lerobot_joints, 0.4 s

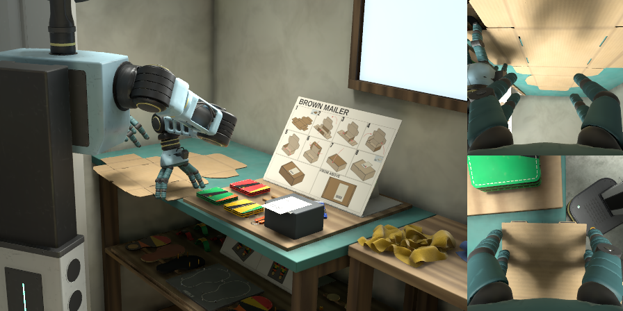R joints 57 22 -79 82 58 -101 -87, 447 -126 863, -12 -28 -95, -83 55 -6, 112, tips 19 -71 128, 19 71 129, -19 72 128, -19 -68 129. L joints 62 46 -73 115 55 -61 -58, 509 63 1001, 44 -40 -81, 61 79 -6, 84, tips 19 50 131, 19 -50 131, -19 -50 131, -19 50 131. Torso joints 771. Base. Camera -1336 -968 1561, 90 34 -28, 35 -94 2
{"right_j1.pos": 57.2, "right_j2.pos": 21.6, "right_j3.pos": -79.1, "right_j4.pos": 81.7, "right_j5.pos": 57.7, "right_j6.pos": -101.0, "right_j7.pos": -87.0, "right_grip.pos": 100, "right_thumb_x.pos": 18.6, "right_thumb_y.pos": -70.6, "right_thumb_z.pos": 128.0, "right_index_x.pos": 18.6, "right_index_y.pos": 71.3, "right_index_z.pos": 128.5, "right_middle_x.pos": -18.6, "right_middle_y.pos": 71.8, "right_middle_z.pos": 127.8, "right_ring_x.pos": -18.6, "right_ring_y.pos": -68.1, "right_ring_z.pos": 129.3, "left_j1.pos": 61.6, "left_j2.pos": 46.0, "left_j3.pos": -73.2, "left_j4.pos": 114.6, "left_j5.pos": 55.3, "left_j6.pos": -60.8, "left_j7.pos": -58.4, "left_grip.pos": 76, "left_thumb_x.pos": 18.6, "left_thumb_y.pos": 50.5, "left_thumb_z.pos": 130.9, "left_index_x.pos": 18.6, "left_index_y.pos": -50.1, "left_index_z.pos": 131.0, "left_middle_x.pos": -18.6, "left_middle_y.pos": -50.1, "left_middle_z.pos": 131.0, "left_ring_x.pos": -18.6, "left_ring_y.pos": 50.1, "left_ring_z.pos": 131.0, "t1.pos": 771.4, "forward.pos": 0.0, "left.pos": 0.0, "turn_left.pos": 0.0}

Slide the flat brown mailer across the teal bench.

{"right_j1.pos": 57.0, "right_j2.pos": 21.1, "right_j3.pos": -78.9, "right_j4.pos": 80.0, "right_j5.pos": 58.7, "right_j6.pos": -100.7, "right_j7.pos": -88.4, "right_grip.pos": 100, "right_thumb_x.pos": 18.6, "right_thumb_y.pos": -81.6, "right_thumb_z.pos": 122.0, "right_index_x.pos": 18.6, "right_index_y.pos": 81.3, "right_index_z.pos": 121.5, "right_middle_x.pos": -18.6, "right_middle_y.pos": 71.1, "right_middle_z.pos": 125.9, "right_ring_x.pos": -18.6, "right_ring_y.pos": -56.4, "right_ring_z.pos": 131.0, "left_j1.pos": 56.6, "left_j2.pos": 44.1, "left_j3.pos": -76.1, "left_j4.pos": 109.4, "left_j5.pos": 49.6, "left_j6.pos": -54.7, "left_j7.pos": -58.8, "left_grip.pos": 75, "left_thumb_x.pos": 18.6, "left_thumb_y.pos": 49.8, "left_thumb_z.pos": 130.9, "left_index_x.pos": 18.6, "left_index_y.pos": -50.6, "left_index_z.pos": 131.0, "left_middle_x.pos": -18.6, "left_middle_y.pos": -50.6, "left_middle_z.pos": 131.0, "left_ring_x.pos": -18.6, "left_ring_y.pos": 50.6, "left_ring_z.pos": 131.0, "t1.pos": 770.9, "forward.pos": 0.2, "left.pos": -0.1, "turn_left.pos": 0.0}
